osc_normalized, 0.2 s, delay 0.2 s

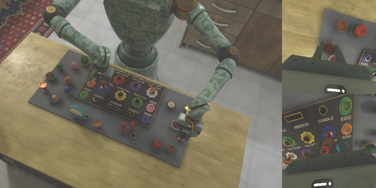R 492 -10 92, -1 0 -100, -1 -100 0, 50. L 596 456 75, 27 0 -96, 0 -100 0, 34. Base. Camera 1069 330 1096, -50 -12 -86, -37 92 9

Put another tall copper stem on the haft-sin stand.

[0.082, -0.147, 0.066, 0.002, -0.031, -0.001, 0.09, -0.045, -0.119, 0.165, 0.000, 0.000, 0.000, 0.44, 0.000, 0.000, 0.000]
